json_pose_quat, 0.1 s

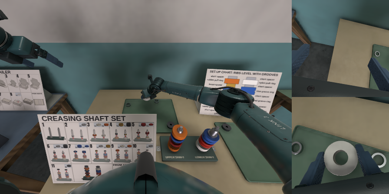R 645 -4 902, 51 28 -81, 49 -87 1, 56. L 502 409 1198, 62 0 -79, 0 -100 0, 110. Base. Head 0 41. Camera 113 0 1361, 75 0 -66, 0 -100 0
{"right": {"position": [0.645, -0.004, 0.902], "rotation": [0.075, -0.919, -0.245, -0.299], "gripper": 0.056}, "left": {"position": [0.502, 0.409, 1.198], "rotation": [0.001, -0.946, 0.002, -0.325], "gripper": 0.110}, "base": [0.000, 0.000, 0.000], "head": [-0.001, 0.721]}

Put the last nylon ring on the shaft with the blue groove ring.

{"right": {"position": [0.644, -0.004, 0.912], "rotation": [0.078, -0.919, -0.243, -0.300], "gripper": 0.046}, "left": {"position": [0.502, 0.409, 1.197]}}
